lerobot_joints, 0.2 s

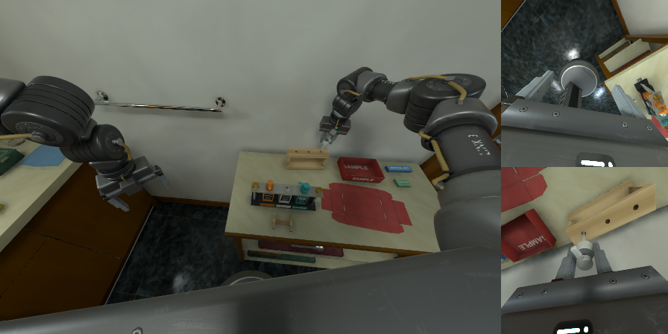R joints 93 35 -113 55 -68 9 136, 658 -441 1000, 11 -5 -99, 39 92 0, 31. L joints 117 40 -117 134 -69 9 -150, 401 260 1103, 0 0 -100, 47 -88 0, 110. Torso joints 851. Camera 126 -10 1540, 61 -8 -79, -13 -99 0
{"right_j1.pos": 92.8, "right_j2.pos": 35.1, "right_j3.pos": -113.4, "right_j4.pos": 55.1, "right_j5.pos": -67.9, "right_j6.pos": 9.2, "right_j7.pos": 135.6, "right_grip.pos": 28, "left_j1.pos": 117.1, "left_j2.pos": 39.5, "left_j3.pos": -116.9, "left_j4.pos": 134.4, "left_j5.pos": -69.3, "left_j6.pos": 8.7, "left_j7.pos": -150.2, "left_grip.pos": 100, "t1.pos": 850.6}

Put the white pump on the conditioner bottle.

{"right_j1.pos": 99.5, "right_j2.pos": 36.8, "right_j3.pos": -114.3, "right_j4.pos": 60.6, "right_j5.pos": -71.8, "right_j6.pos": 11.6, "right_j7.pos": 127.6, "right_grip.pos": 17, "left_j1.pos": 116.5, "left_j2.pos": 39.4, "left_j3.pos": -117.1, "left_j4.pos": 134.2, "left_j5.pos": -69.1, "left_j6.pos": 8.0, "left_j7.pos": -150.3, "left_grip.pos": 100, "t1.pos": 854.4}
